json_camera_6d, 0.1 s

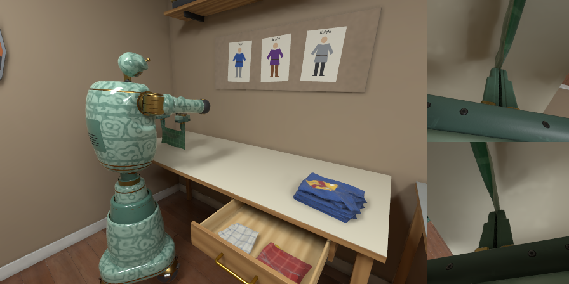R -224 -78 1508, 1 96 29, 66 -22 72, 2. L -409 -125 1662, 2 96 28, -64 22 -73, 2. Base. Camera 1320, -1 -96 -29
{"right": {"position": [-0.224, -0.078, 1.508], "rotation": [-0.752, -0.181, 0.634, 0.659, -0.220, 0.719], "gripper": 0.002}, "left": {"position": [-0.409, -0.125, 1.662], "rotation": [0.765, 0.168, -0.621, -0.644, 0.224, -0.732], "gripper": 0.002}, "base": [0.000, 0.000, 0.000]}

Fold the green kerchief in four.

{"right": {"position": [-0.224, -0.078, 1.509], "rotation": [-0.752, -0.181, 0.634, 0.659, -0.218, 0.720], "gripper": 0.001}, "left": {"position": [-0.409, -0.125, 1.662], "rotation": [0.765, 0.168, -0.621, -0.643, 0.222, -0.732], "gripper": 0.001}, "base": [0.000, 0.000, 0.000]}
